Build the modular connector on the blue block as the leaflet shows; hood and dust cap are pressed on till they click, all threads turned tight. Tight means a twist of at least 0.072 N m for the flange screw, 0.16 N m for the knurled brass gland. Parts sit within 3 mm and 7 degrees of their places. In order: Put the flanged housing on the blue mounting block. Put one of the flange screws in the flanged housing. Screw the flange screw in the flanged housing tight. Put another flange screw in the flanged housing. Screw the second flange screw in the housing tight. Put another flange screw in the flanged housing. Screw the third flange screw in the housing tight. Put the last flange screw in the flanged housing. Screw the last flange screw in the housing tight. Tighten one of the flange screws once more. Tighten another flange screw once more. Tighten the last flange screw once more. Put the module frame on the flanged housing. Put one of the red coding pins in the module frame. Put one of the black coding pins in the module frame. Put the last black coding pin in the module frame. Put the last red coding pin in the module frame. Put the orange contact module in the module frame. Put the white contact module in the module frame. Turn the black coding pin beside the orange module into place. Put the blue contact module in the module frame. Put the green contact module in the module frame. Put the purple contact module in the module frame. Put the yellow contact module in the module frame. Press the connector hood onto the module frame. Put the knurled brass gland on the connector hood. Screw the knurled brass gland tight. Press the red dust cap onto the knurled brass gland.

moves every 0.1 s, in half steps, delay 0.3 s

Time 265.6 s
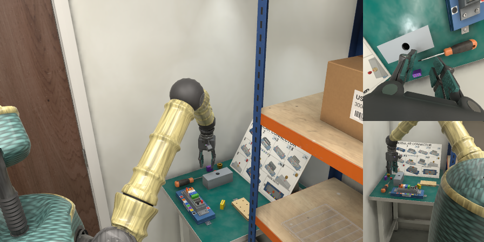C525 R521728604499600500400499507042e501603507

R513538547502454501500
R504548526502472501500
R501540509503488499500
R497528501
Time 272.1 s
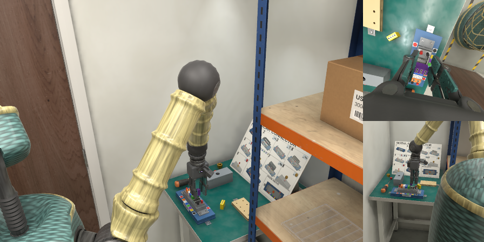C525 R506725541499600501410499456031e508574464

hold
R500502500
R500504500499502497500
R500504500
R497504501
R500504500
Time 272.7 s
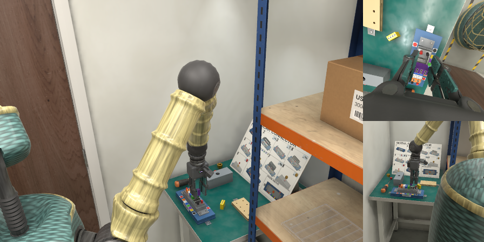C525 R506726541499600500410499456031e507574465

R500504500
R498504499
R498504499
R500506500
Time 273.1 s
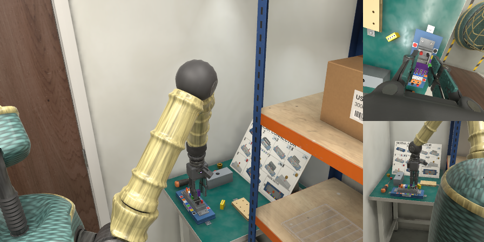C525 R506727541500600500410500457031e507574466

R500508500
R498510499
R498512499
R498510499
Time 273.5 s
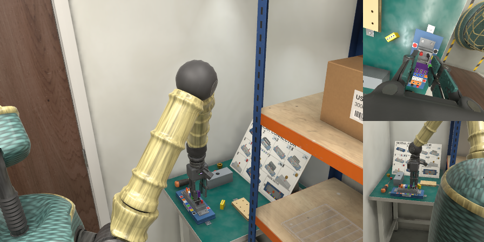C525 R506728541500600500410500457031e507575468

R500510500
R500510500
R500510500
R498512499
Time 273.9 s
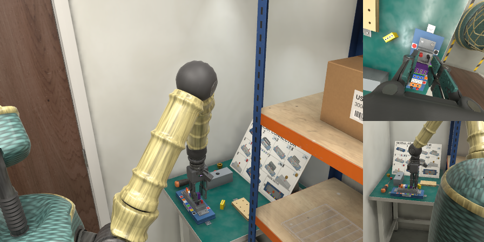C525 R506731541500600500410500457031e507576470

R500500500500500500500
hold
hold
hold
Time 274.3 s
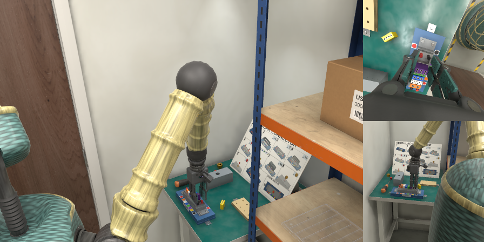C525 R506733541500600500410500457031e507577471

hold
hold
hold
R498498499
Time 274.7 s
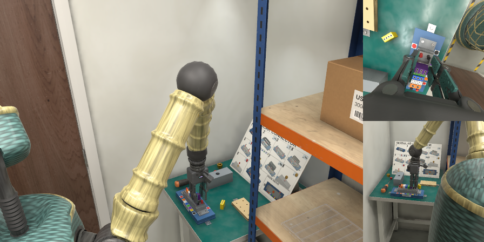C525 R506732541500600501410500457031e507577470

hold
R498500499
R498502499
R500504500
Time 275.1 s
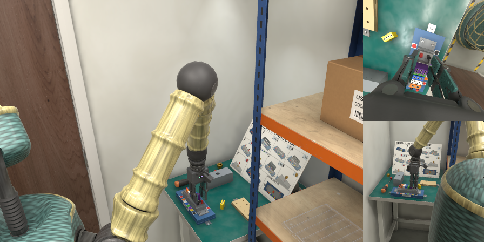C525 R506732541500600501410500457031e507576470

R500506500
R498506499
R498506499
R500506500
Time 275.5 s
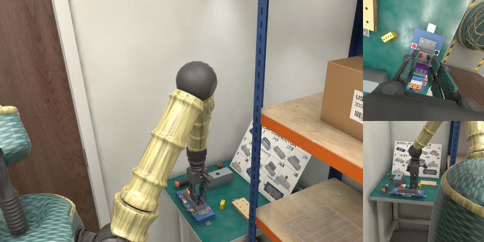C525 R506733541500600501410500457031e507577471

R500506500
R498504499
R498504499
hold
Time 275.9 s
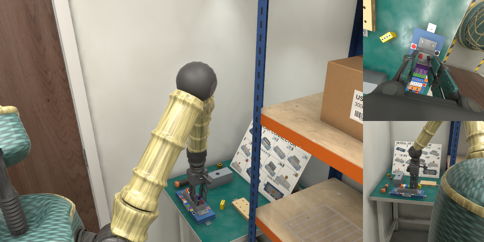C525 R506734541500600501410500457031e507577472

hold
hold
R500498500498500499511
hold
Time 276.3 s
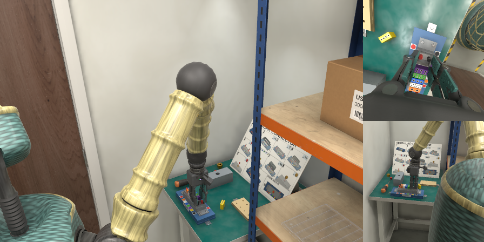C525 R506735541500600501410500457031e507578473

R498500499500500500500
hold
hold
R500498500
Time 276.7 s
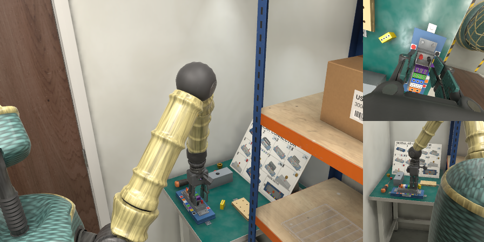C525 R506735541500600500410500457042e506578473

hold
hold
R498482499
R500464500500502500500
R506452500500516500500
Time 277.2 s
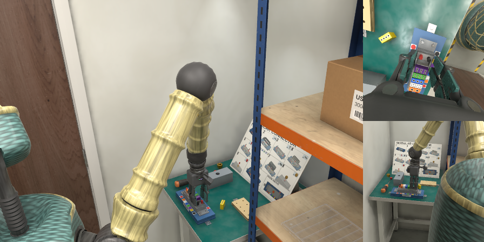C525 R506735541500600500410500457042e507578473

R516452503500534500500
R528468505500552500500
R534486506500564500500
R535498508498568499500
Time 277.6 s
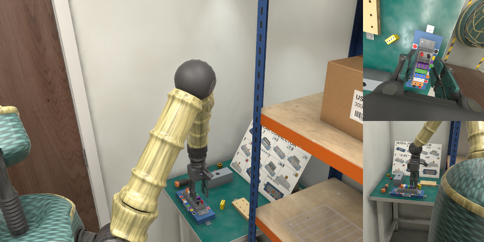C525 R508726541500600500405500469042e504573467

R534504508498570499500
R531506504500570500500e470500529
R529504504501570498500e470500529
R529506504501570498500
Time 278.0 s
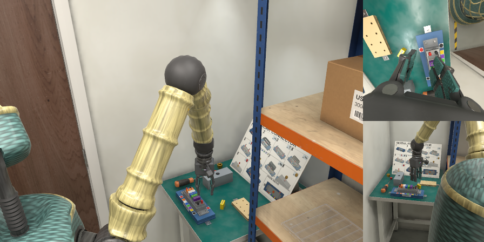C525 R516725543500600499402500519042e497572471

R526506506500570500500
R528506505500570500500
R529504504501570498500
R529506504501570498500
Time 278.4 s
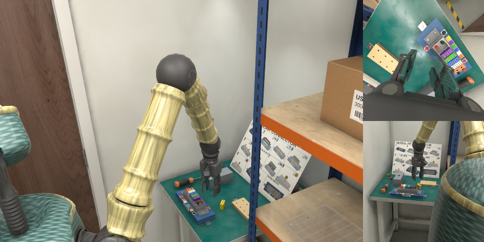C525 R522726544500600500426500567042e491572478

R528506505500570500500
R528508505500570500500
R531512504498570499500
R530518506500568500500
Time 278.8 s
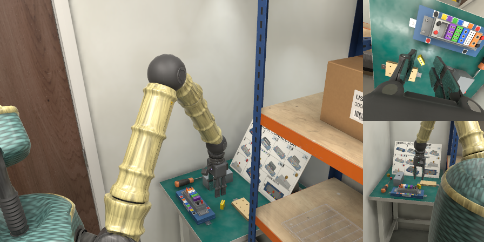C525 R528727545500600500464500593042e485574484

R528526505501566498500
R523536503501550498500
R513540501500532500500
R504536500500516500500
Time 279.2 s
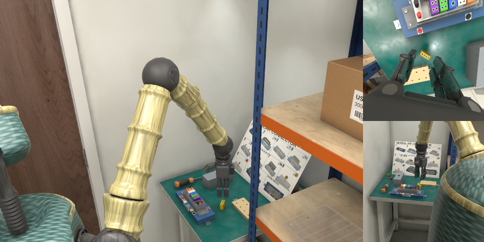C525 R534731546499600499517501599042e480578493

R501526498
R498514499
R498506499
R498502499
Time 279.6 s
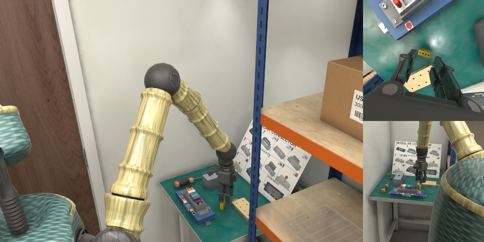C525 R537739546500600499538501593042e480585501

hold
hold
hold
R502500496
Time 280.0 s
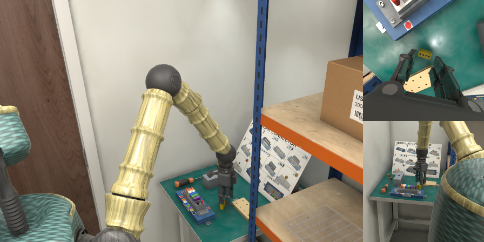C525 R537740546500600499537501593043e481586502

R502504494500502500500
R502508494
R501512498
R498516499
R498516499
R500512500
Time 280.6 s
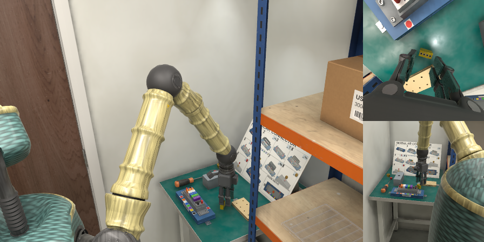C525 R538742546500600499538501592042e482586502

R500508500
hold
hold
hold
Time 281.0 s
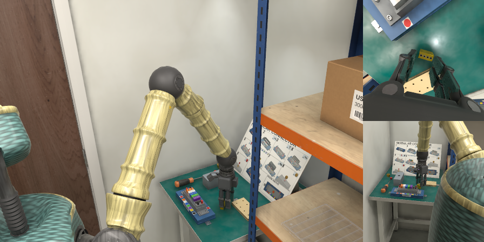C525 R538745546500600499538501592042e483588503

R498498499501500498460
R500500500501500498460
R500500500500500500462
hold
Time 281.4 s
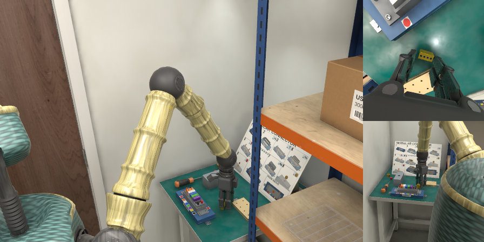C525 R538745546500600499538501592042e484589503

hold
hold
hold
hold
hold
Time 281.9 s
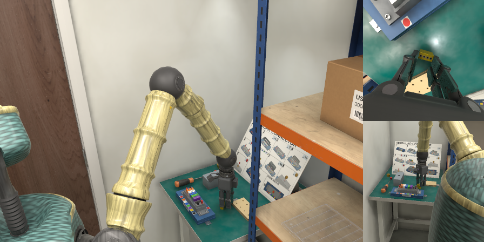C525 R538745546500600500538500592031e484589503

R498482499
R496462498500502500500
R488442497500508500500e470466474
R474430494500518500500
R453436487500534500500
R435448484500546500500
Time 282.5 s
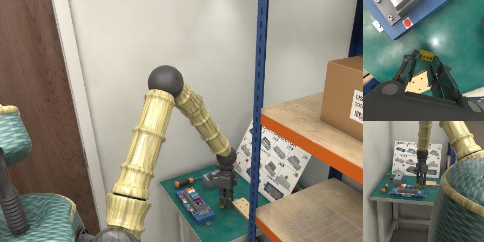C525 R538742546500600500539500592031e482586502

R427458482498552499500
R428464480498554499500
R424468479500554500500
R426474480499550502500
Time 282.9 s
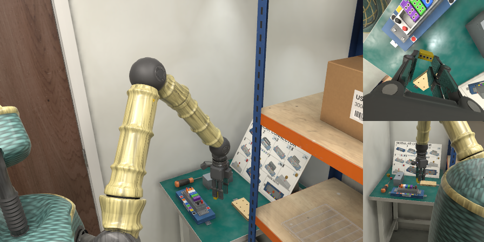C525 R526728543500600500563500577031e460577497

R443502485499534502500
R466532492499518502500
R488542497499508502500
R498534499
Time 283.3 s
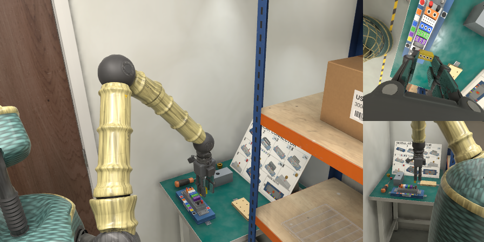C525 R510721538501600500588500548031e440575496

R496518498
hold
hold
hold
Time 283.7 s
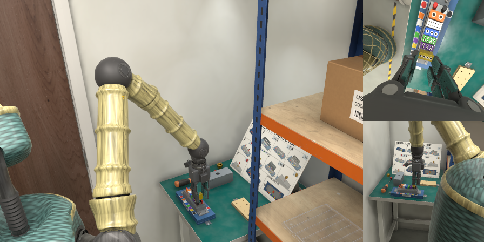C525 R508729538499600499590501543031e442578500

R500500500
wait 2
R500500500
R500502500503500499500
R500504500
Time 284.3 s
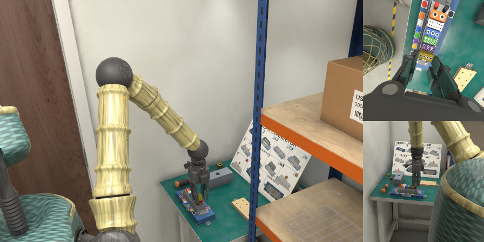C525 R507730538500600499590501543031e443578500

R498506499
R498506499
R500506500
R500504500
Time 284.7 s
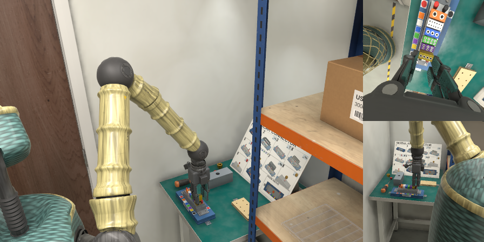C525 R507731538500600500590500543031e444578500

R500504500
R498506499
R498510499
R500514500
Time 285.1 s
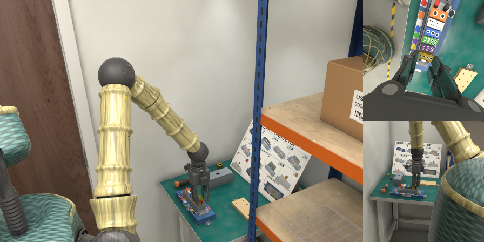C525 R508732538500600500590500543031e444578500

R500512500
R500508500
R498504499
R498502499
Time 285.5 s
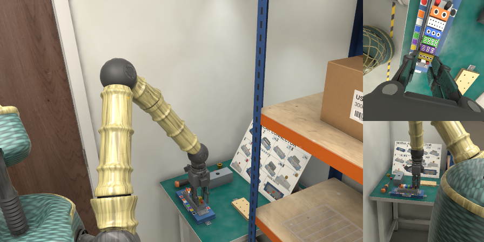C525 R508734538500600500590500543031e446579501

hold
R500500500
hold
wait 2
R498498499500500500511
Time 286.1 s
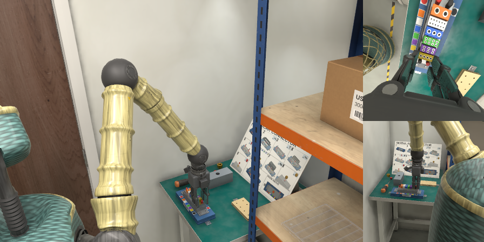C525 R508735538500600500590500543031e446580502

hold
R500500500
hold
hold
hold
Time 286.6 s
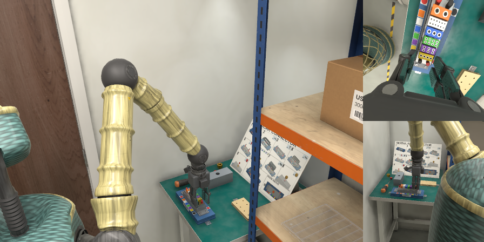C525 R507735538500600500590500543043e446580502

R500480500500500500530
R502464505500498500500
R510460528500484500500
R519468552500470500500
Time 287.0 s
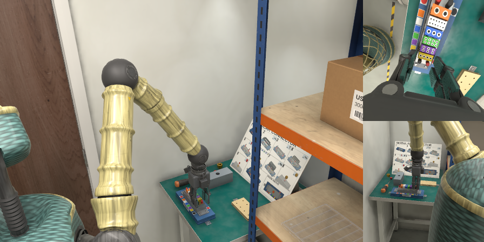C525 R508734538500600500590500543046e446579501

R531482570500458500500
R533492575500448500500
R530494573500440500500
R529494571500438500500
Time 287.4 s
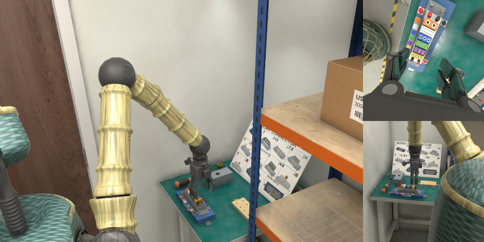C525 R511727546500600500582500557072e445578500

R528494568500438500500
R528494568502436501500
R527494566502436501500
R528494568500438500500
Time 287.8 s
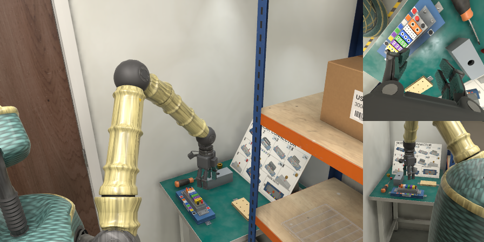C525 R518726564500600499543501590072e459582504

R527494570500438500500
R529496571502440501500
R532500574503444499500
R532508574503450499500
